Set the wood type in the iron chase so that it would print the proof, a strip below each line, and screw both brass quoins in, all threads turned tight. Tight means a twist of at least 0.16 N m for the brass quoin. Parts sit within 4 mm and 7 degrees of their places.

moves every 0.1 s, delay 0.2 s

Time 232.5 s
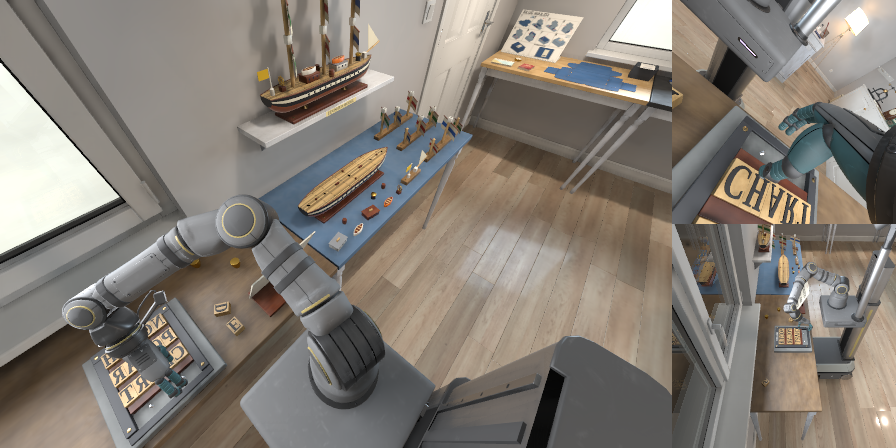C549 R416654284500600500565500424053t513506605i520570605m505573605e466582327 E452550

R511500590500523500500t500499500i500499500m500499500
R511500590500522500500t500507499i500496499m500496499
R511501590500522500500t500501500i500499500m500499500
R511502588501522499500t500505500i500497500m500497500
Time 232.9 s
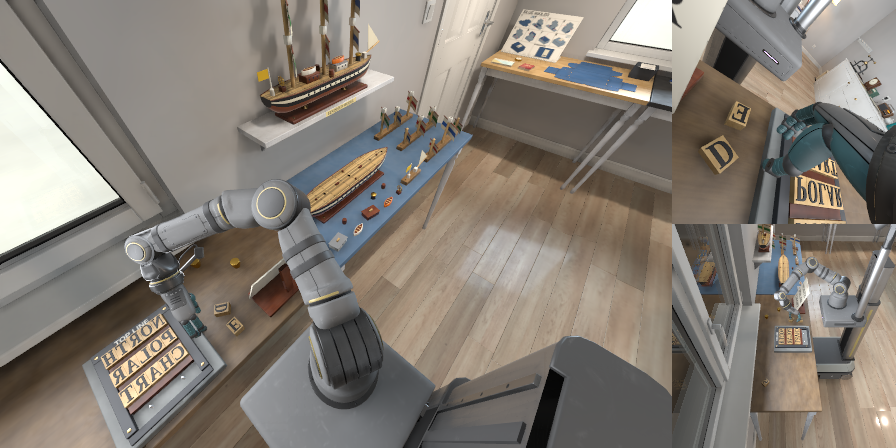C549 R419654312499600500544500410040t513512605i520565605m505565605e479583336 E452550

R511506582501521499500t500499500i500501500m500500501
R510510573501518500500i500501500
R507510556500514500500m500501500
R504508538501510500500
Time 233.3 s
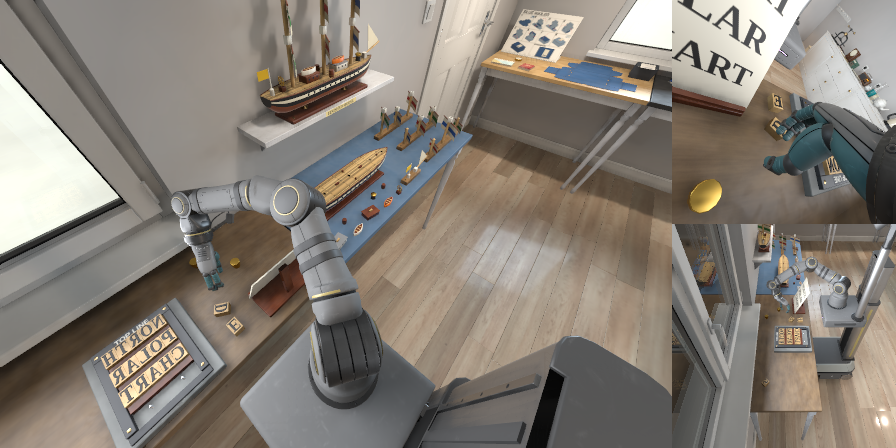C549 R422655341500600500520500402034t513516604i520562605m505563605e484587340 E452550

R502504520
R501502509501502500500
hold
R500500501
